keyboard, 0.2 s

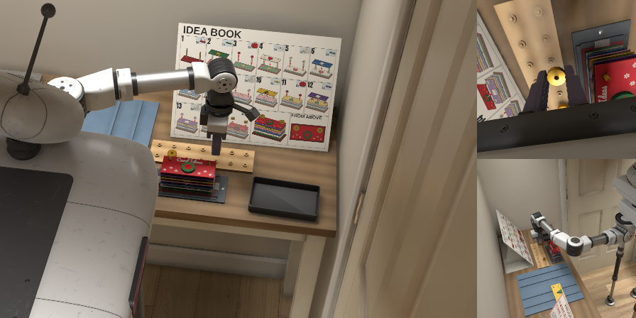R 43 1360 1460, 0 100 -1, -7 -1 -100, 24. Base. Camera 1434, 5 69 72, 100 -7 0

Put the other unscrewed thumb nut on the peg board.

> d1 f21 w4 e1 x14
